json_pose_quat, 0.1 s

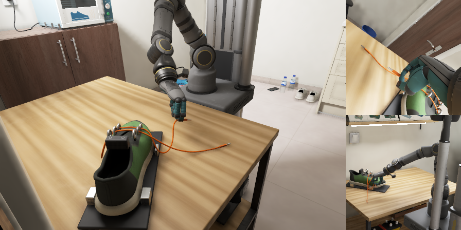R 487 202 879, 20 15 -97, 49 84 23, 0, tips 15 32 90, 16 43 92, 5 38 52. Base. Camera 893 537 1193, -66 -57 -48, -64 77 -4
{"arm": {"position": [0.487, 0.202, 0.879], "rotation": [0.075, 0.263, 0.957, 0.099], "gripper": 0.000, "thumb": [0.015, 0.032, 0.090], "index": [0.016, 0.043, 0.092], "middle": [0.005, 0.038, 0.052]}, "base": [0.000, 0.000, 0.000]}

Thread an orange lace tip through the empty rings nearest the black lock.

{"arm": {"position": [0.528, 0.186, 0.920], "rotation": [0.107, 0.319, 0.934, 0.123], "thumb": [0.017, 0.047, 0.081], "index": [0.019, 0.029, 0.082], "middle": [0.005, 0.037, 0.053]}}
